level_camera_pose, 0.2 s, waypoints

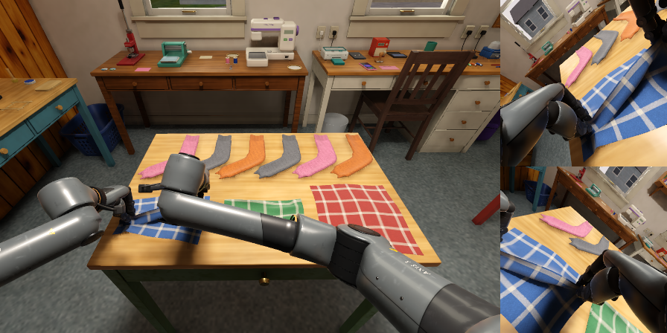R -152 506 434, 0 100 -1, -6 1 100, 0, tips 16 40 124, 24 52 125, 6 51 125, -14 42 56. L -348 545 410, 0 100 1, 2 1 -100, 0, tips 16 -35 125, 24 -50 125, 6 -49 125, -14 -43 56. Base. Head -5 41. Camera 687, 0 66 75, 100 0 0
R462627358500600499494501600000t500500500i500500500m500500500r500500500 L413636353500600501502501400000t500500500i500500500m500500500r500500500 B500500500 E500500

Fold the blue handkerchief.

R462621360500600498494502600000t502518493i499489496m500493496 L413630355500600501497501400000t502480493i499511496m500509495r500501500 E499502
